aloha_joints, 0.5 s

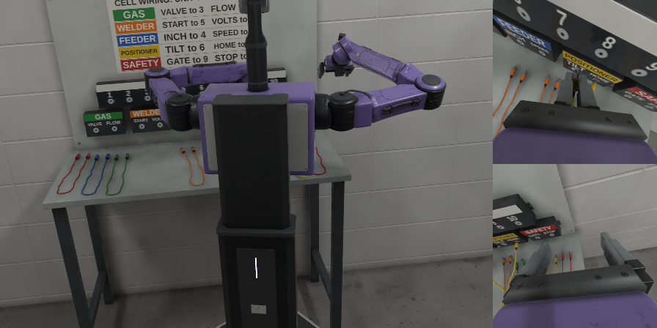R joints 98 72 102 125 45 76 25, 556 -224 1108, 79 18 -59, 22 -97 0, 94. L joints 98 37 87 110 9 125 57, 567 166 1004, 59 38 -71, 53 -85 -1, 15. Torso joints 702. Base. Camera -1446 -211 1628, 90 16 -41, 15 -99 -6
[1.716, 0.649, 1.513, 1.923, 0.159, 2.182, 0.996, 0.15, 1.708, 1.251, 1.788, 2.188, 0.786, 1.332, 0.441, 1.00, 0.702, 0.000, 0.000, 0.000]

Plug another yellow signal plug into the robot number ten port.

[1.720, 0.316, 1.617, 1.620, 0.238, 2.054, 0.857, 0.00, 1.710, 1.250, 1.789, 2.187, 0.789, 1.334, 0.439, 1.00, 0.701, 0.000, 0.000, 0.000]
